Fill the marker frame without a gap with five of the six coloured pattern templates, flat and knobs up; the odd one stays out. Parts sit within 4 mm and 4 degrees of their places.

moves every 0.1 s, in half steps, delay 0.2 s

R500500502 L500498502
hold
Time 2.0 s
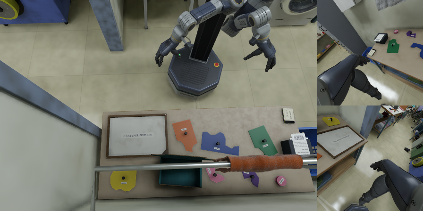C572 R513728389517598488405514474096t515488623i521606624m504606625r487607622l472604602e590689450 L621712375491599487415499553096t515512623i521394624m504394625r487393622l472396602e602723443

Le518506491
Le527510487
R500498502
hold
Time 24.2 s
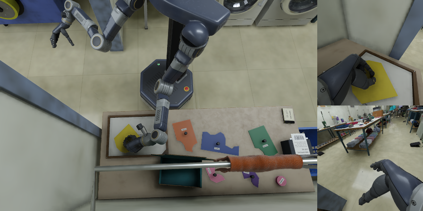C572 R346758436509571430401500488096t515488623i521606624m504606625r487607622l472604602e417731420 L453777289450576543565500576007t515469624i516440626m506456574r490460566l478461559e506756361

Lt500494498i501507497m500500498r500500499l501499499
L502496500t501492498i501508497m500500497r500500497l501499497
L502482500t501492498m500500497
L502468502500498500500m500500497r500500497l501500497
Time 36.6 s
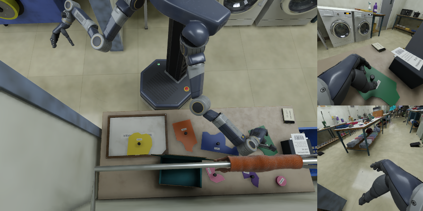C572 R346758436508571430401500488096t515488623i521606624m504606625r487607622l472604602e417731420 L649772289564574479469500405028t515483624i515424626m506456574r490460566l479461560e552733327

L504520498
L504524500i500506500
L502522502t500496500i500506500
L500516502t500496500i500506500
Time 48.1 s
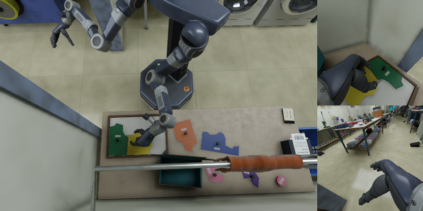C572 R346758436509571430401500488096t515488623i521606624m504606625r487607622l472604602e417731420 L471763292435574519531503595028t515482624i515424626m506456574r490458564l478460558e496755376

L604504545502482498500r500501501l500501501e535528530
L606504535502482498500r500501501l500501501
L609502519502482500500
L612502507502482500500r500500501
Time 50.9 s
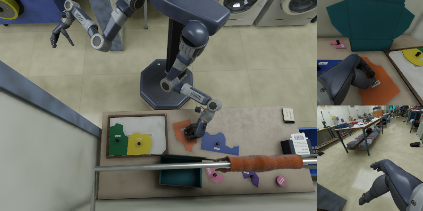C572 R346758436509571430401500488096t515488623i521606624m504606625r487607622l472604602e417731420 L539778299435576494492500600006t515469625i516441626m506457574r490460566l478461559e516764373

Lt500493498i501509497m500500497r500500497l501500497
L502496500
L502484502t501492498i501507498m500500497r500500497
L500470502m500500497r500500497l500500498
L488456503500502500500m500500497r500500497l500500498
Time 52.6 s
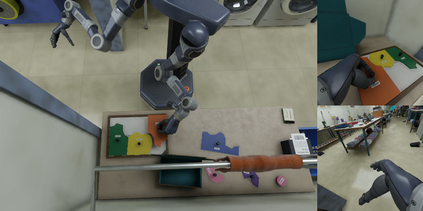C572 R346758436509571430401500488096t515488623i521606624m504606625r487607622l472604602e417731420 L496770305436576508513500599005t515469624i516443626m506455565r490459558l478459553e506763392

L502506500
hold
hold
L502498502r500499499
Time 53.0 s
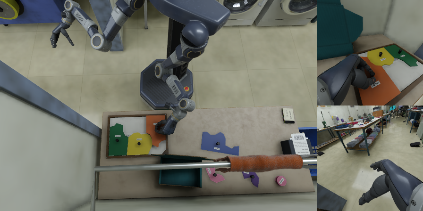C572 R346758436509571430401500488096t515488623i521606624m504606625r487607622l472604602e417731420 L496774305436576508513500599005t515469624i516443626m506455565r490459558l478459553e507763393

hold
hold
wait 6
L502502502500498500500
L500504502500496500500
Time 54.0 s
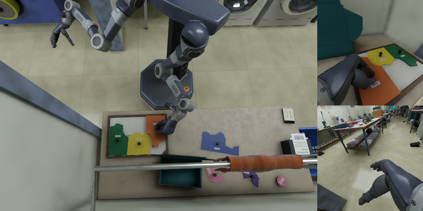C572 R346758436509571430401500488096t515488623i521606624m504606625r487607622l472604602e417731420 L496774305436576508513500599005t515469624i516443626m506455565r490458557l478459553e507763393

L500508500
L502510500
L502510500
L502508502
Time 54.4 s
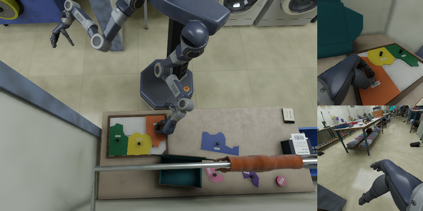C572 R346758436509571430401500488096t515488623i521606624m504606625r487607622l472604602e417731420 L496776305436576507511500599005t515469624i516443626m506455565r490458557l478459553e506763394

L502506502
L502504500
L502502500
hold
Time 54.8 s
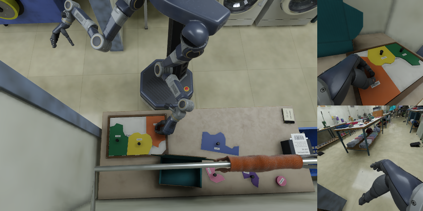C572 R346758436509571430401500488096t515488623i521606624m504606625r487607622l472604602e417731420 L496777305436576507511500599005t515469624i516443626m506455565r490458557l478459553e506762395

hold
Lt500496499i500504499
L502498502t499500500i500501500
L502496502t500502500i500499500
L500492500t500503500i500497500
L500480500t501504500i500496500
L506466500500498500500t500507500i499490500m500500502r500500502l500500502
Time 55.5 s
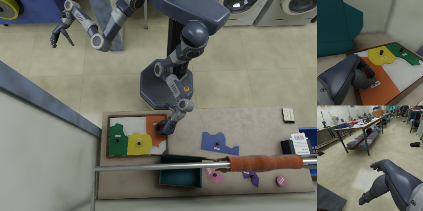C572 R346758436509571430401500488096t515488623i521606624m504606625r487607622l472604602e417731420 L496777305436576507511500599007t515470624i516442626m506455565r490458557l478459553e506763395

L522452499500494500500t500513500i499484500m500502504
L542444494500490502500t500509500m500501503r500502506l501502503
L572456489500486502500t500505500m500502505l501502503
L595474483500484502500m500500506r500501504l500500503
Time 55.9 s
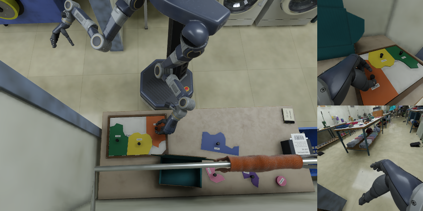C572 R346758436509571430401500488096t515488623i521606624m504606625r487607622l472604602e417731420 L498768304435576505508500600023t515480624i515429626m507456568r490458559l478459554e506763390

L605488481500482502500r500500502l500500503e511500439
L607496481500482502500r500500502e513496437
L605500479500482502500r500500502e521494433
L605500475498484502500e525490429
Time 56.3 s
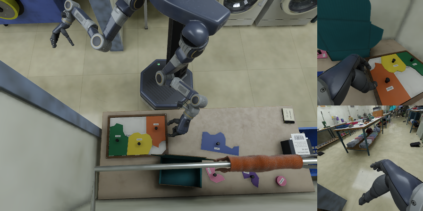C572 R346758436509571430401500488096t515488623i521606624m504606625r487607622l472604602e417731420 L519763300434575497495500600028t515483624i515424626m506457574r490460564l478460558e509763376

L605502469498486500500l501501501e530484422
L602500465500486500500
L600500461500486500500
L600500457500486500500
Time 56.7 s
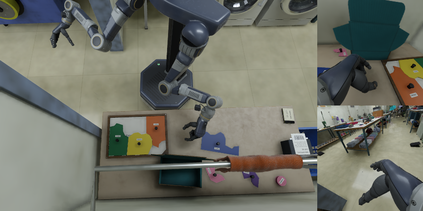C572 R346758436509571430401500488096t515488623i521606624m504606625r487607622l472604602e417731420 L542763293434575489484500599028t515483624i515424626m506457574r490460566l479461559e516759359

L598502453500486500500
L596502451498488500500
L591500444498490500500
L585500436500492500500e557456445
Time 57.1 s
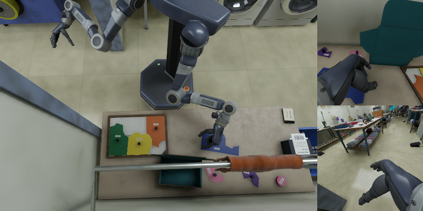C572 R346758436509571430401500488096t515488623i521606624m504606625r487607622l472604602e417731420 L561764284435574484476500597028t515483624i515424626m506457574r490460566l479461560e525755347

L571500425500492500500e552454450
L552500413498492500500
L522500405
L493502400500494498500
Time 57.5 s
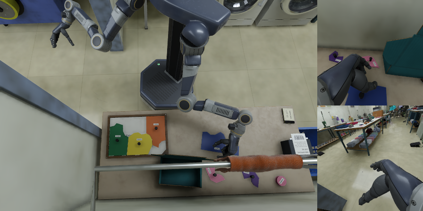C572 R346758436509571430401500488096t515488623i521606624m504606625r487607622l472604602e417731420 L579764270435574480470500595028t515483624i515424626m506457574r490460566l479461560e539745335

L478514409
L475524427
L482530457
L489528482
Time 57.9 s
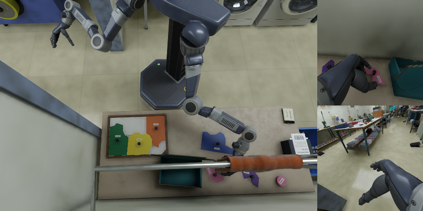C572 R346758436509571430401500488096t515488623i521606624m504606625r487607622l472604602e417731420 L580766249436574479468499595028t515483624i515424626m506457574r490460566l479461560e545738329

L492518496
L494506500
hold
hold
